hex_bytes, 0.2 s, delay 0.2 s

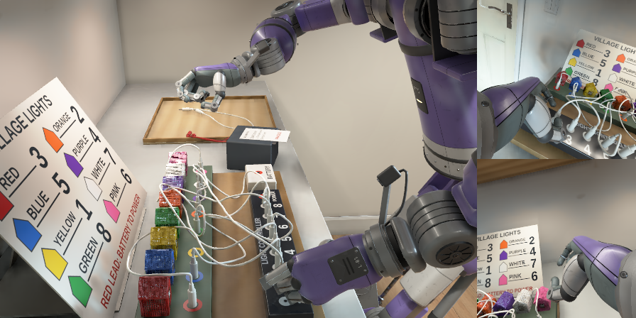R -104 291 955, -38 64 -66, -92 -27 27, 15, tips 17 25 107, 17 67 108, 6 43 74, -10 40 66. L 55 399 513, -46 63 62, 80 0 60, 15, tips 17 -25 105, 18 -66 107, 7 -43 67, -11 -42 59. Base. Camera 465, -1 40 92, 100 1 0

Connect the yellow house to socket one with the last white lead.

67F83A77488C78C558E1D80780E7F680080080080080C7FE80080080083E803745800800800DDD8008008008008008008008008007FE805812800800800
